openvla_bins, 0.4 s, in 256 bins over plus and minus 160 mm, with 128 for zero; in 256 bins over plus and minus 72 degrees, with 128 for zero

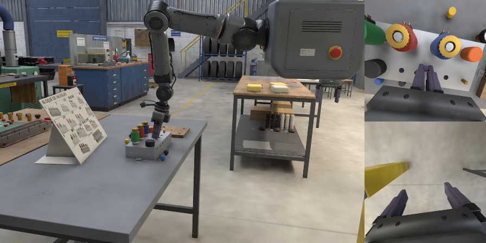R 794 -117 1770, -2 97 23, -100 -3 5, 94. L -125 66 1513, -22 94 27, 22 -22 95, 11. Base. Camera 485, 2 -97 -23

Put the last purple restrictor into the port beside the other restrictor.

128 128 128 128 128 128 255 131 126 126 128 128 130 21 128 128 128
